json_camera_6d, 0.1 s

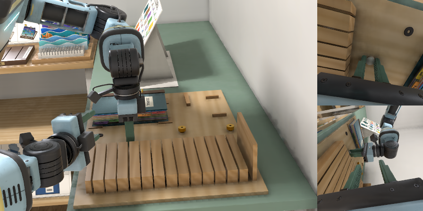R -149 46 1172, 31 -30 90, -14 -95 -27, 45. L -73 87 1377, 6 92 38, -6 -38 92, 21. Base. Camera 628, -5 -92 -38
{"right": {"position": [-0.149, 0.046, 1.172], "rotation": [-0.940, 0.041, 0.338, -0.140, -0.952, -0.273], "gripper": 0.045}, "left": {"position": [-0.073, 0.087, 1.377], "rotation": [-0.997, 0.073, -0.030, -0.056, -0.380, 0.923], "gripper": 0.021}, "base": [0.000, 0.000, 0.000]}

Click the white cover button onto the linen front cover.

{"right": {"position": [-0.150, 0.046, 1.172], "rotation": [-0.940, 0.041, 0.338, -0.140, -0.952, -0.273], "gripper": 0.045}, "left": {"position": [-0.074, 0.071, 1.370], "rotation": [-0.997, 0.074, -0.031, -0.056, -0.380, 0.923], "gripper": 0.000}, "base": [0.000, 0.000, 0.000]}
